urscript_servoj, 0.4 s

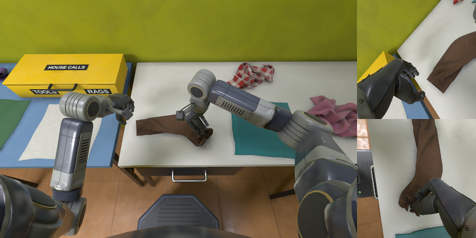R joints 25 58 -83 89 59 -99 11, 393 -95 825, -43 -49 -76, 49 57 -65, 1, tips 16 36 126, 22 51 126, 9 52 125, -13 47 122, -28 49 109. L joints 62 21 -64 117 23 -87 0, 449 200 872, 0 0 -100, -97 25 0, 47, tips 15 -16 125, 21 -77 126, 4 -78 125, -12 -78 122, -28 -80 109. Torso joints 558. Base. Head 0 58. Camera 102 0 1405, 53 0 -85, 0 -100 0
servoj([0.4355, 1.0141, -1.4449, 1.5495, 1.0212, -1.7297, 0.1936]) # right
rq_move(253) # right
set_thumb([0.016, 0.036, 0.126]) # right
set_index([0.022, 0.051, 0.126]) # right
set_middle([0.009, 0.052, 0.125]) # right
set_ring([-0.013, 0.047, 0.122]) # right
set_little([-0.028, 0.049, 0.109]) # right
servoj([1.0875, 0.3709, -1.1244, 2.0423, 0.4055, -1.5172, -0.0073]) # left
rq_move(131) # left
set_thumb([0.015, -0.016, 0.125]) # left
set_index([0.021, -0.077, 0.126]) # left
set_middle([0.004, -0.078, 0.125]) # left
set_ring([-0.012, -0.078, 0.122]) # left
set_little([-0.028, -0.080, 0.109]) # left
set_torso([0.558])
set_base([0.000, 0.000, 0.0000])
set_head([-0.0010, 1.0123])

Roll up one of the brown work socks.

servoj([0.1963, 1.0742, -1.4257, 1.2340, 1.1012, -1.8416, 0.1412]) # right
rq_move(255) # right
set_thumb([0.022, 0.084, 0.098]) # right
set_index([0.018, 0.025, 0.112]) # right
set_middle([0.005, 0.039, 0.118]) # right
set_ring([-0.013, 0.048, 0.122]) # right
set_index([0.021, -0.078, 0.126]) # left
set_middle([0.005, -0.078, 0.125]) # left
set_ring([-0.013, -0.077, 0.121]) # left
set_base([0.000, 0.000, 0.0001])
set_head([0.0005, 1.0117])
